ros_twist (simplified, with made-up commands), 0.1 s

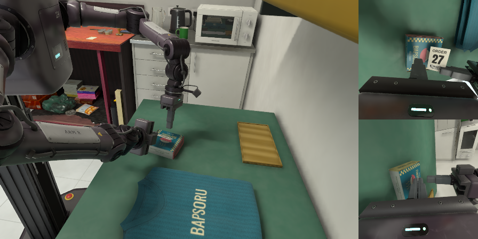R 418 -87 85, 43 76 -49, 24 43 87, 0. L 480 -29 85, -13 -24 -96, -47 -84 27, 0. Base. Camera 403 -744 568, 13 83 -53, 99 -13 4

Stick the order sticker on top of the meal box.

right_twist: {linear: {x: 0.024, y: 0.052, z: -0.041}, angular: {x: 0.00, y: 0.00, z: 0.00}}
right_gripper: {position: 0.000}
left_twist: {linear: {x: -0.034, y: -0.049, z: -0.066}, angular: {x: 0.00, y: 0.00, z: 0.00}}
left_gripper: {position: 0.000}
cmd_vel: {linear: {x: 0.000, y: 0.000}, angular: {z: 0.00}}
